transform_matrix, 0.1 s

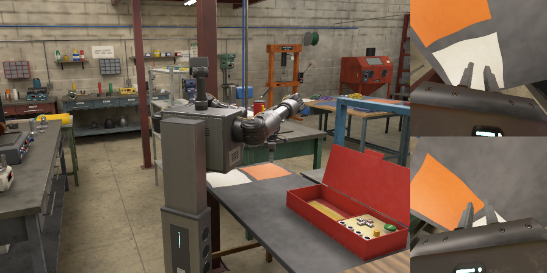R 584 -165 137, 0 0 -100, -94 -34 0, 24. L 518 13 137, 0 0 -100, -94 -33 0, 24. Base. Camera -1233 -801 773, 83 51 -25, 52 -86 -3
right matrix: 0.344 -0.939 0.003 0.584 -0.939 -0.344 0.002 -0.165 -0.001 -0.003 -1.000 0.137; gripper: 0.024
left matrix: 0.335 -0.942 0.002 0.518 -0.942 -0.335 0.002 0.013 -0.001 -0.002 -1.000 0.137; gripper: 0.024
base: 0.000 0.000 0.000

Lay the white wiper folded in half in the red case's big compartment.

right matrix: 0.344 -0.939 0.004 0.584 -0.939 -0.344 0.004 -0.166 -0.002 -0.005 -1.000 0.136
left matrix: 0.335 -0.942 0.002 0.517 -0.942 -0.335 0.004 0.012 -0.003 -0.004 -1.000 0.137
base: 0.000 0.000 0.070
